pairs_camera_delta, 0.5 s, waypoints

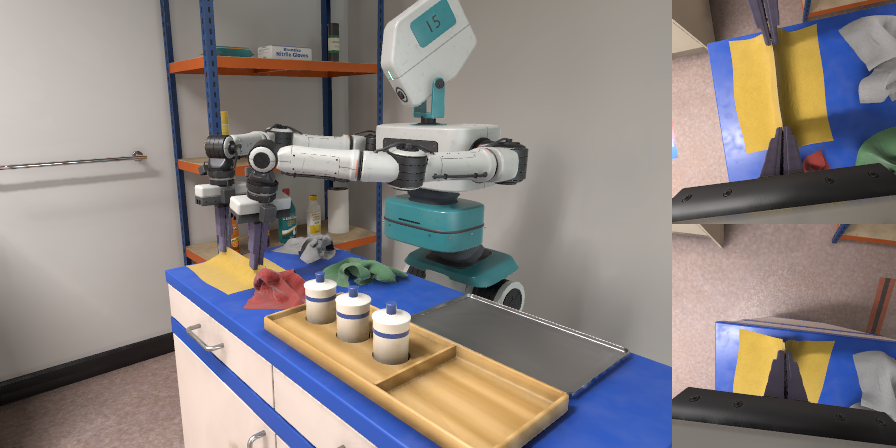R -291 59 1283, 0 97 23, 81 -13 57, 2. L -185 91 1138, -13 91 40, 81 -13 57, 2. Base. Camera 404, -1 -97 -24

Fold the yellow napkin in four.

R: position x=-2 y=-33 z=-9 rotation rx=-1.6 ry=-0.6 rz=+2.7 grip=-2 | L: position x=-2 y=-33 z=-10 rotation rx=-1.6 ry=-0.6 rz=+2.4 grip=-2 | base forward=+0 left=+0 turn_left=+0.0
